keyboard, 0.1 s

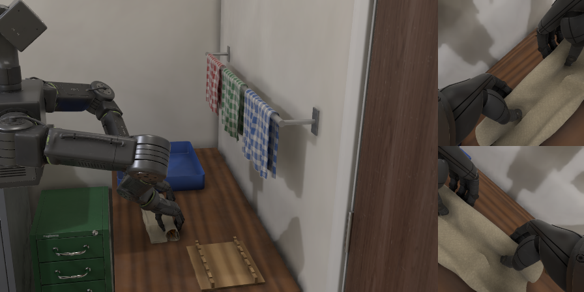R -135 764 1437, 6 99 14, 94 -11 32, 21, tips 13 22 104, 18 55 105, 3 55 106, -10 53 102, -23 53 92. L -170 764 1563, 11 99 -10, -99 10 -8, 22, tips 13 -22 105, 18 -57 105, 3 -56 105, -11 -53 102, -23 -52 92. Base. Camera 781, 1 33 94, 100 -2 0

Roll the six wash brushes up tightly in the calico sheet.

R> x15 thumb 0 0 1 L> x15
